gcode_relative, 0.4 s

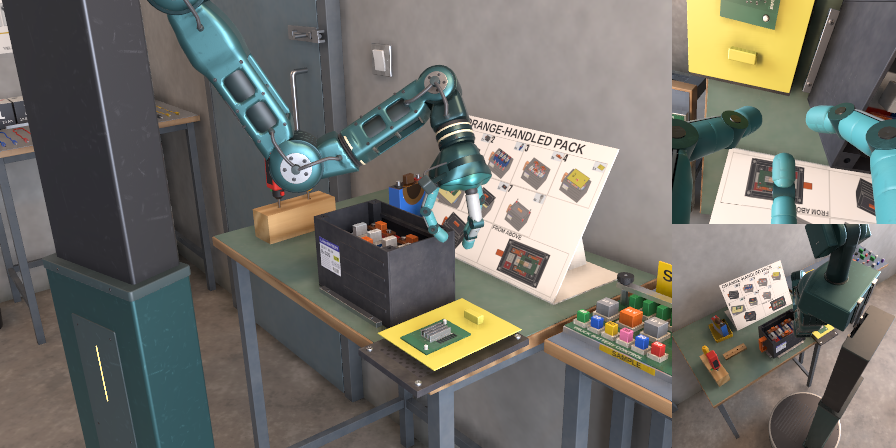R 313 -357 172, 6 4 -100, 54 84 7, 38, tips 0 -27 153, 24 14 153, -23 14 153. Base. Camera -684 -940 630, 71 61 -35, 63 -77 -7

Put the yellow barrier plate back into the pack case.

G91 G1 X-29.9 Y-30.4 Z-41.9 A-1.7 B2.5 C-10.4 S37.9
